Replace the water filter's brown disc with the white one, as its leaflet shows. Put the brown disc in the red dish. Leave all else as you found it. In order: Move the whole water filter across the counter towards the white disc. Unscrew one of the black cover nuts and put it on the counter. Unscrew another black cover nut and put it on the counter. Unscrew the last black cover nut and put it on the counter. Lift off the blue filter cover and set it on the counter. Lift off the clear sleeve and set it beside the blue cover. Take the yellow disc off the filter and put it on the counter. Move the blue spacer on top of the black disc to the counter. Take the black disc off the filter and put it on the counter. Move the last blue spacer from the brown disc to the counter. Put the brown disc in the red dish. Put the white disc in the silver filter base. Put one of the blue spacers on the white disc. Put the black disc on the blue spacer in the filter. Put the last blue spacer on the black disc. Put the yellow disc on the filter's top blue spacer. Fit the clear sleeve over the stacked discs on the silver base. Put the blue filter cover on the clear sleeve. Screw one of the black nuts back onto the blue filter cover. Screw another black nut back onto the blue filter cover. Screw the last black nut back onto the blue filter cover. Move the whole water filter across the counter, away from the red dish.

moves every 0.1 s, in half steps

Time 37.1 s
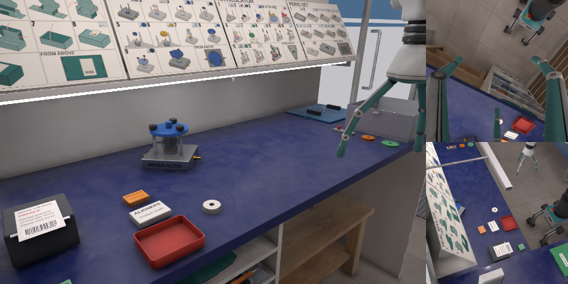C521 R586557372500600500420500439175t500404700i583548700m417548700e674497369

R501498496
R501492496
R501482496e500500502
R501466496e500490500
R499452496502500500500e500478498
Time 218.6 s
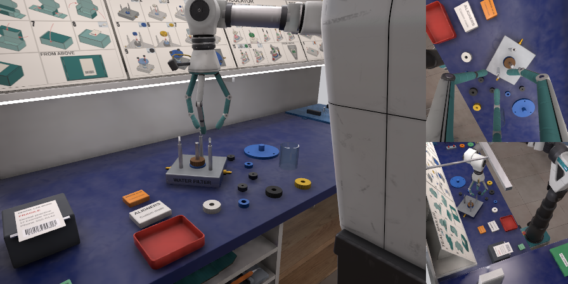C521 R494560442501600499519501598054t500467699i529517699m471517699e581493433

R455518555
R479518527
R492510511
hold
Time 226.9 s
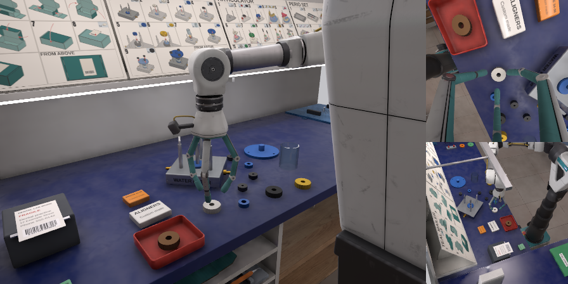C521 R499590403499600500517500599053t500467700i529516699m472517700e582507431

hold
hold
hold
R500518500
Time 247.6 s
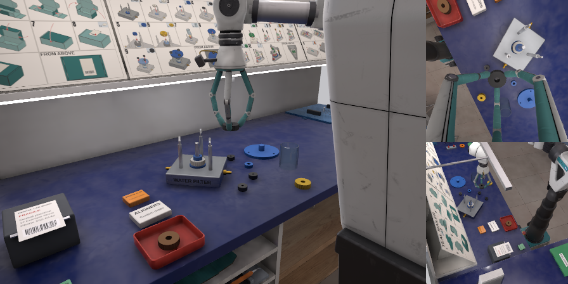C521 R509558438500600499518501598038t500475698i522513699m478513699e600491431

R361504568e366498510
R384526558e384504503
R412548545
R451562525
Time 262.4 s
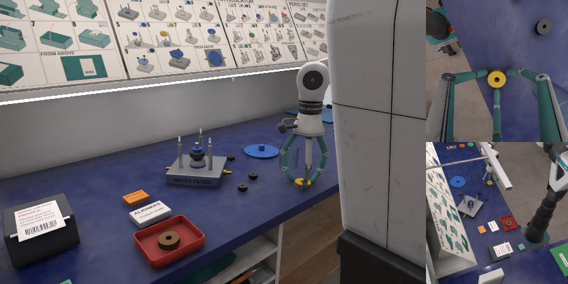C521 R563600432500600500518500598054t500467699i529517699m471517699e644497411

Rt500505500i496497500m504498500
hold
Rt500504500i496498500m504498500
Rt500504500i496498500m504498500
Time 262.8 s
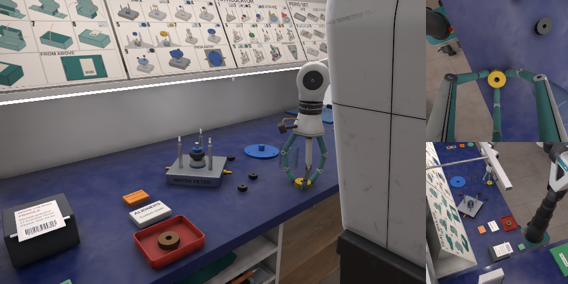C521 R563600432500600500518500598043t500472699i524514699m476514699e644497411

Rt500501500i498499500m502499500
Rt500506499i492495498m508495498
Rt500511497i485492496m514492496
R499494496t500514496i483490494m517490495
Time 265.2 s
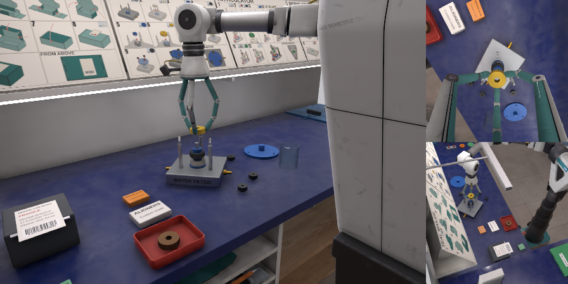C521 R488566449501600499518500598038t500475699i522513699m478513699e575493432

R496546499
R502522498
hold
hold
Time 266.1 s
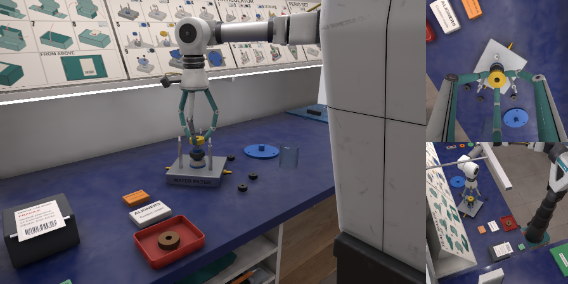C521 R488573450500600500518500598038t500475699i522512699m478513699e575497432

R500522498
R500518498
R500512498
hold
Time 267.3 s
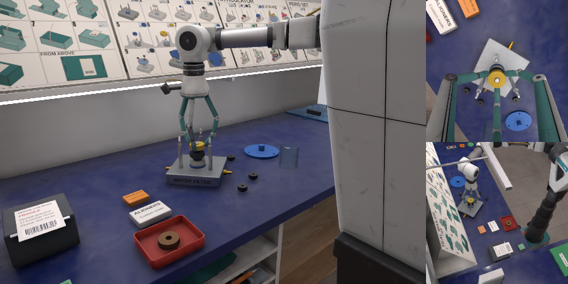C521 R488577449500600500521500598042t500473699i523513699m476514699e575499432

R500490498t500497500i502501500m498501500
R501472496t500491500i508504500m493504500
R501450496t500487500i512507500m489506500
R505424497m490506500
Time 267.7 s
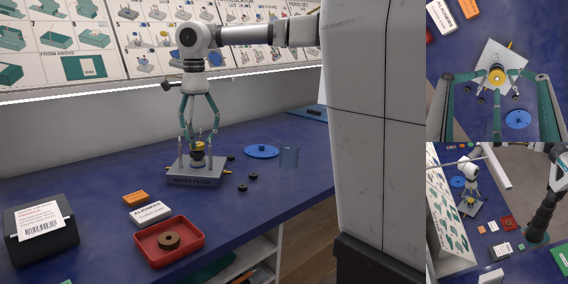C521 R488573450500600500521500598058t500464699i531517699m470518699e575498432

R512410500i506504500
R544424506
R579452515t500499501m499500500
R616478521
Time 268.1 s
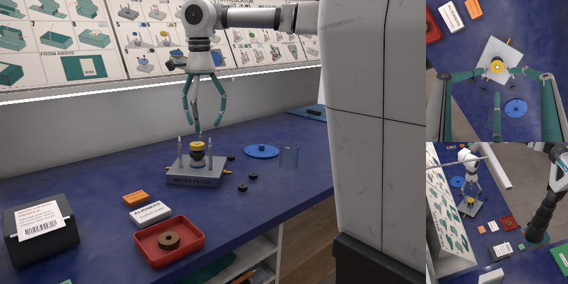C521 R494561451500600500521500598071t500458699i536521699m464521699e582492433

R639490528500498500500
R653496530
R655498529
R655498529498498498500e630492469
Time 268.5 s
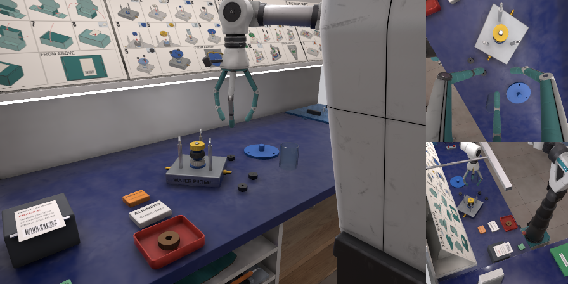C521 R519560456499600501520500598072t500458700i536521699m464521699e605492430

R653498528
R653504530
R649518528500498500500
R632546524
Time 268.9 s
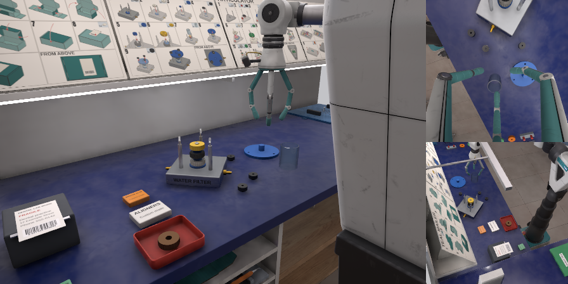C521 R546561462500600500519500598072t500458700i536521699m464521699e626491423

R608568520500498500500
R569576513
R535566507500498498500
R510542500
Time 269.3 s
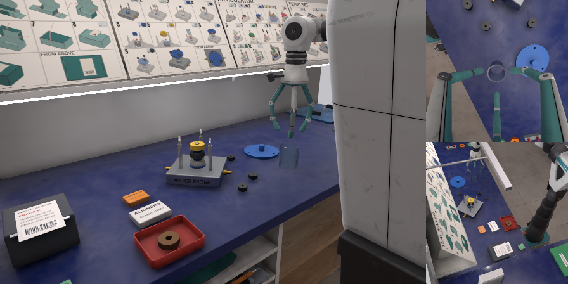C521 R560574465499600500518500598072t500458700i536521699m464521699e636493418

R503520496
hold
hold
hold
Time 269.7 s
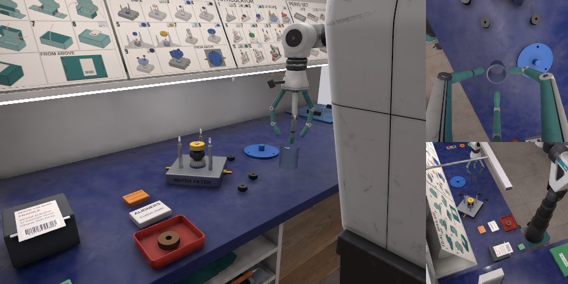C521 R561576465500600500518500598072t500458700i536521699m464521699e636494417

hold
R499518496
R499538496
R501552496
R500546498
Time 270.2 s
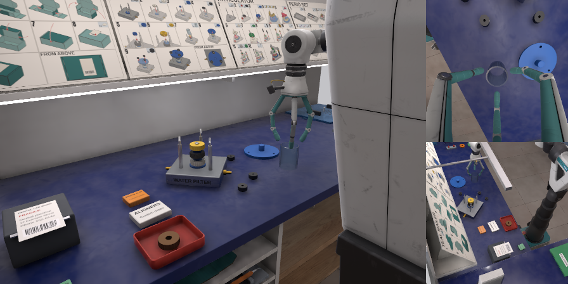C521 R561582465500600500518500598072t500458700i536521699m464521699e636495418

R501530496
hold
hold
R498498498
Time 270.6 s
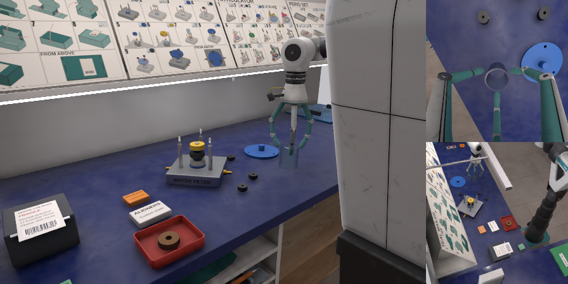C521 R561586465500600500518500598072t500458700i536521699m464521699e635496418

hold
Rt500503500i498499500m502499500
Rt500505500i496497500m504498500
Rt500505500
Rt500506500i496497500m504498500
Rt500506500i496498500m504498500
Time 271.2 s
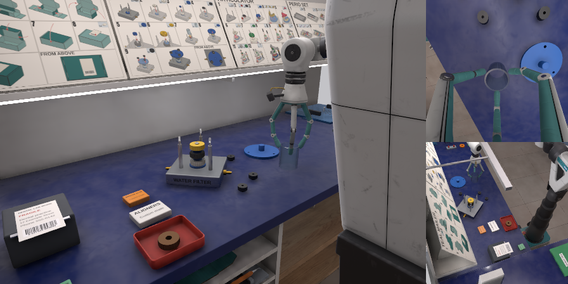C521 R561586465500600500518500598062t500463700i533518699m467519699e635496418

Ri496498500m504498500
Rt500503499
Rt500507498i491495498m508495498
Rt500512497i484491496m515491496
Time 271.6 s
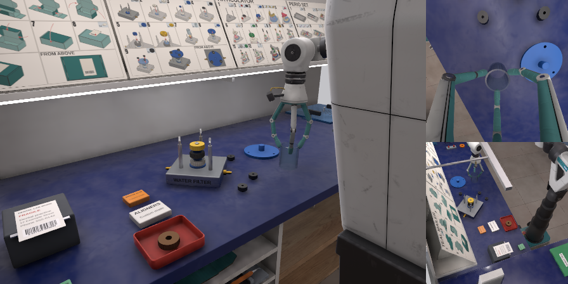C521 R561586465500600500518500598055t500467699i530518700m470518699e635496418

Rt500514497i482489495m517490496
R501494496m517490496
R501478496
R499454496m516491496
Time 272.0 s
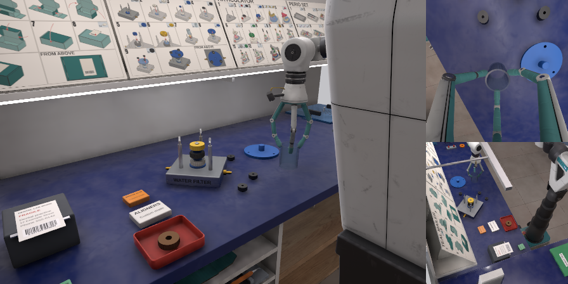C521 R561585465500600500518500598053t500468699i529517699m471517699e635496418

R498422498t500512497
R499396496
R498378498i484489496m515491497e506466499
R497370495
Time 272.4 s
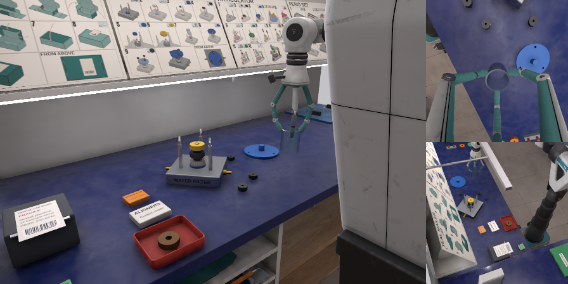C521 R561570465500600500518500598053t500468699i529517699m471517699e637493417

R481368492i483489495m516491496
R457370488
R420396479
R389426473
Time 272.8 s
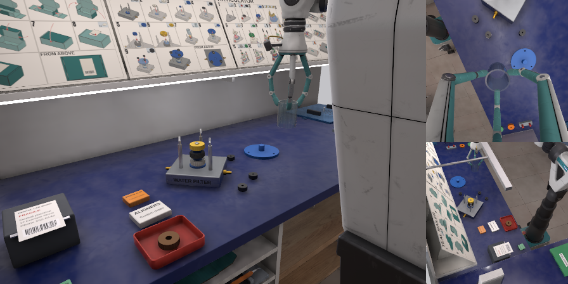C521 R555549464499600500518500598053t500468699i529517699m471517699e632487420

R363460469
R354480467
R350492464
R350496464
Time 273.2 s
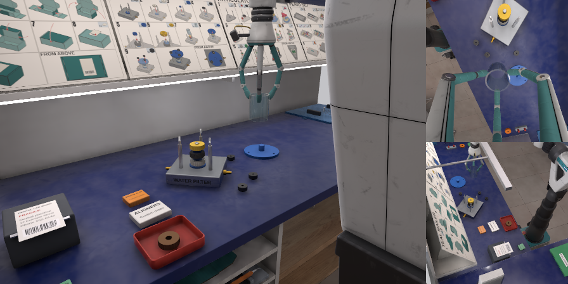C521 R531544459500600500518500598053t500468699i529517699m471517699e613486428

R350498464
R350498464e376494520
R354500465
R360504466
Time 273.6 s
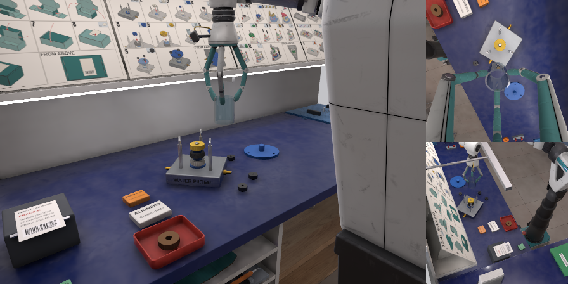C521 R505544453501600500518500598053t500468699i529517699m471517699e590485432

R385526471
R417550478
R455562488
R483558493
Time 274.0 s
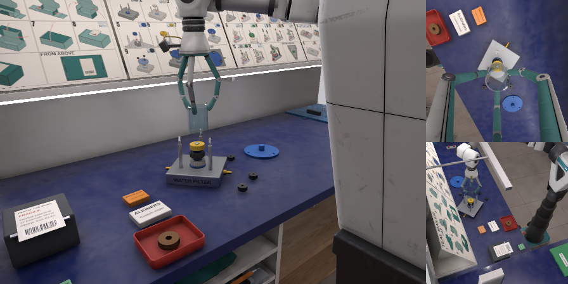C521 R488551450501600500518500598053t500468699i529517699m471517699e575488432

R498538498
R501518496
hold
hold
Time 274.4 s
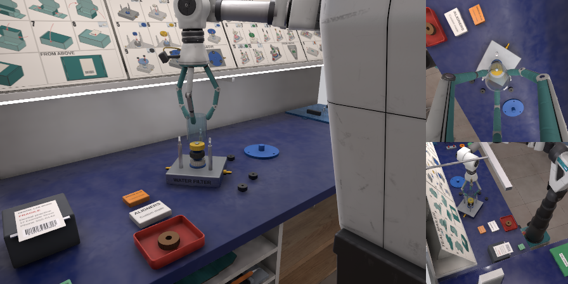C521 R488556450500600500518500598053t500468699i529517699m471517699e575490432

hold
hold
R501500496
R499504494t500512498i484488495m517490495
R499512494
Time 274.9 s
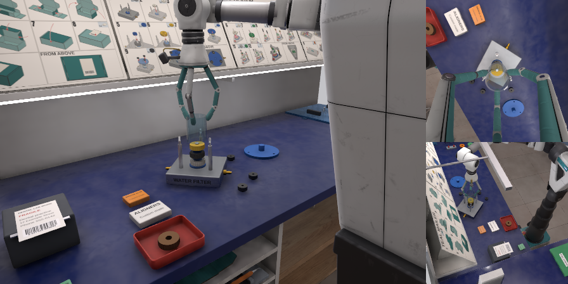C521 R488557449500600500518500598053t500468699i530516699m472517699e575491432

R499522494
R501542496
R501562496
R500576498
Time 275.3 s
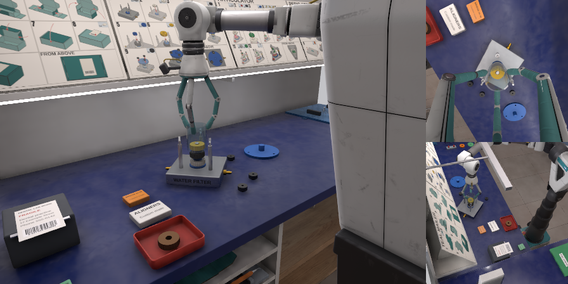C521 R488565449500600500518500598053t500468699i530516699m472517699e575494432

R500578498i482490495m515491496
R499564496
R499544496
R499522496
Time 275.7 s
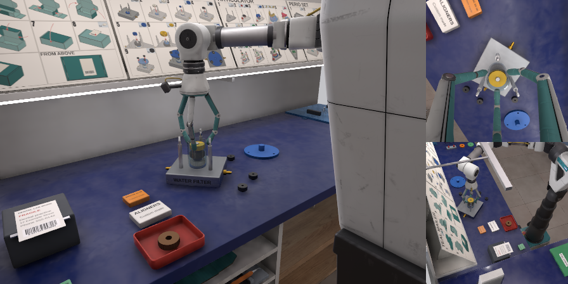C521 R488576449500600500518500598053t500468699i530516699m472517699e575499432

hold
hold
hold
R500498498500504500500t500506499i492495498m508495498
R500498498500506500500t500499500i500500501m500500501
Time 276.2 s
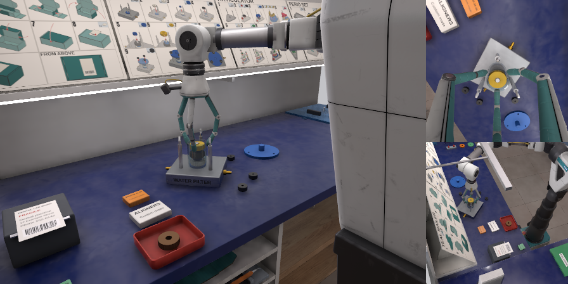C521 R488577449500600500518500598053t500468699i530516699m471517699e575500432

R500498498500506500500i501500500m499500500
R501498496500504500500t500499500i501501500m499501500
R501496496t500498500i501501500m498501500
R501490496500502500500t500497500i502501500m498501500
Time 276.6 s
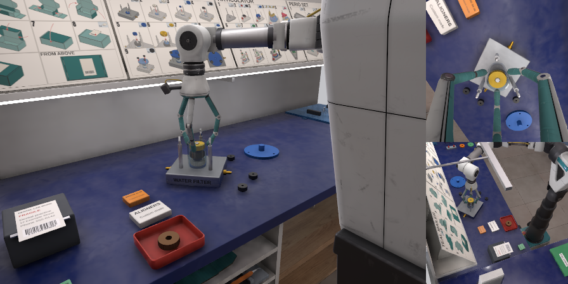C521 R488577449500600500521500598058t500465699i532518699m470518699e575500432

R499474496t500492500i506504500m494503500
R498454498
R500428500500502500500i503502500
R509412504500508500500
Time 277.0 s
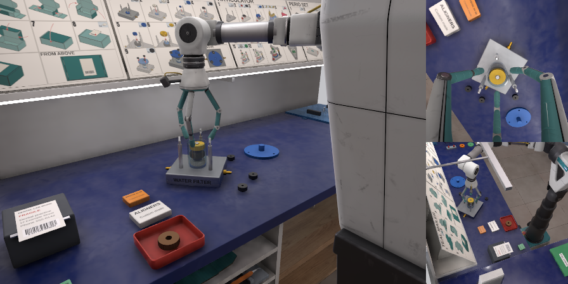C521 R488570449500600500522500598071t500458699i537521699m464521699e575497432

R529424520500526500500
R554448540500550500500
R581476566500572500500
R602490584500586500500
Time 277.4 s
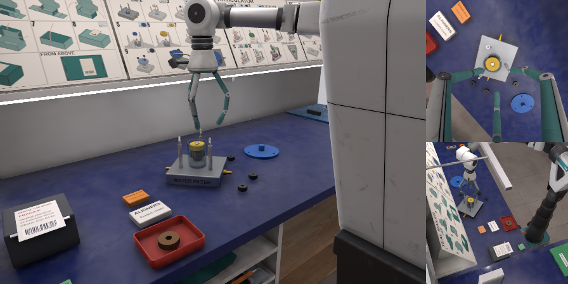C521 R495560455500600500545500589071t500458699i537521699m464521699e582493433

R613496592500592500500
R617498593500596498500
R615498592500596498500
R615498592500596498500
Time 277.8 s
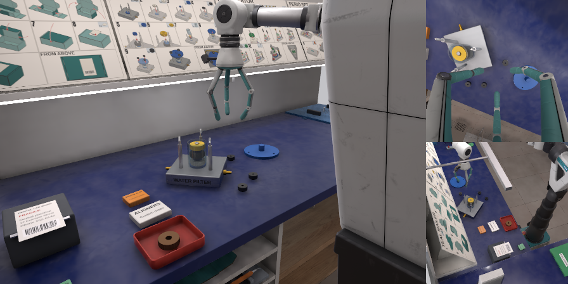C521 R515560472500600500586500551071t500458699i537521699m464521699e595493432

R615504592500596500500
R614516590502596500500e544502494
R603546582502596498500e532512494
R587574569502594498500e519524495
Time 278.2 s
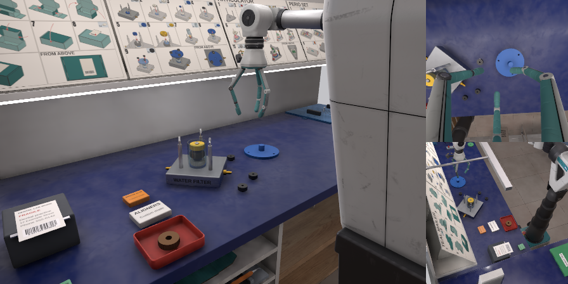C521 R535563488499600499600501496071t500458699i537521699m464521699e604493431

R560602548500594498500e503540496
R537614529502590500500e496544499
R518602512502574498500e490540498
R506576501502554498500e490532498
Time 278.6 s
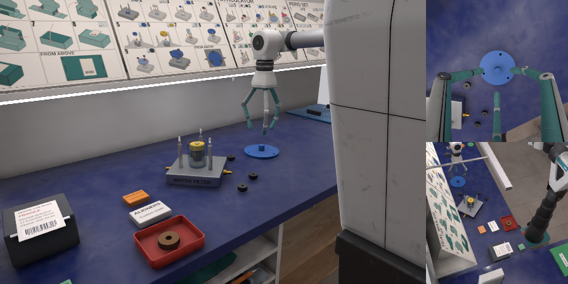C521 R544582496500600499584500445071t500458699i537521699m464521699e604499430

R501540496502530500500e492526499
R499518496502514500500e496516497
Re496510499
hold
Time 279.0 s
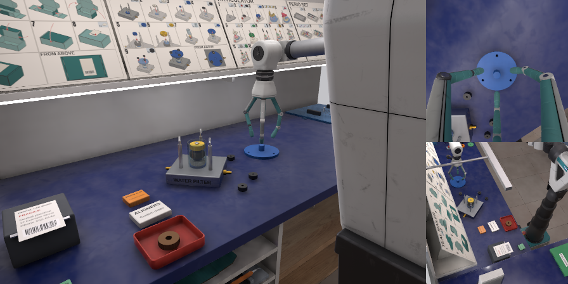C521 R544588496500600500576500434071t500458699i537521699m464521699e604502430

R499496496
hold
hold
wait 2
R501518496t500505500i495498500m504497500
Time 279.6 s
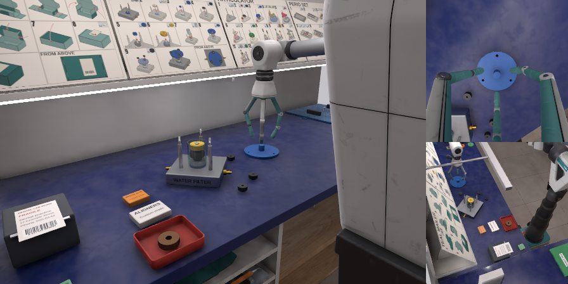C521 R544588496500600500576500435071t500458699i537521699m464521699e604502430

R501536496t500511500i490495500m509495500
R501550496t500512500i490494500m510494500
R501546496t500512500i490494500m510495500
R501530496t500502500i497498500m503499500
